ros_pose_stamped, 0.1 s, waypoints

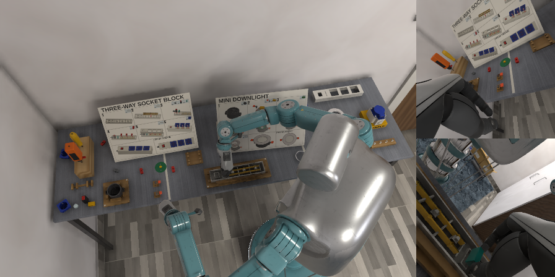R 457 33 53, 14 20 -97, -78 63 2, 13, tips 15 26 124, 15 64 126, 7 45 63. L 478 349 154, 0 0 -100, -99 17 0, 0, tips 15 -36 124, 16 -58 126, 7 -43 74. Base. Camera 56 536 1498, 34 -36 -87, -77 -63 -4
right_pose: {position: {x: 0.4568, y: 0.0325, z: 0.0535}, orientation: {x: -0.425, y: 0.897, z: 0.062, w: 0.106}}
right_gripper: {position: 0.0131}
right_thumb: {thumb_x: 0.0151, thumb_y: 0.0263, thumb_z: 0.1244}
right_index: {index_x: 0.0150, index_y: 0.0639, index_z: 0.1256}
right_middle: {middle_x: 0.0065, middle_y: 0.0449, middle_z: 0.0629}
left_pose: {position: {x: 0.4776, y: 0.3493, z: 0.1535}, orientation: {x: -0.644, y: 0.765, z: 0.001, w: 0.000}}
left_gripper: {position: 0.0000}
left_thumb: {thumb_x: 0.0149, thumb_y: -0.0360, thumb_z: 0.1244}
left_index: {index_x: 0.0157, index_y: -0.0580, index_z: 0.1260}
left_middle: {middle_x: 0.0066, middle_y: -0.0435, middle_z: 0.0741}
base: {forward: 0.0000, left: 0.0000, turn_left: 0.000}

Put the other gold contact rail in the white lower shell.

right_pose: {position: {x: 0.4577, y: 0.0326, z: 0.0482}, orientation: {x: -0.425, y: 0.897, z: 0.063, w: 0.106}}
right_gripper: {position: 0.0000}
right_thumb: {thumb_x: 0.0167, thumb_y: 0.0401, thumb_z: 0.1212}
right_index: {index_x: 0.0174, index_y: 0.0508, index_z: 0.1221}
right_middle: {middle_x: 0.0065, middle_y: 0.0450, middle_z: 0.0629}
left_pose: {position: {x: 0.4779, y: 0.3490, z: 0.1535}, orientation: {x: -0.642, y: 0.767, z: -0.002, w: 0.000}}
left_thumb: {thumb_x: 0.0148, thumb_y: -0.0361, thumb_z: 0.1244}
left_index: {index_x: 0.0156, index_y: -0.0580, index_z: 0.1260}
left_middle: {middle_x: 0.0066, middle_y: -0.0428, middle_z: 0.0736}
base: {forward: 0.0001, left: 0.0000, turn_left: 0.000}
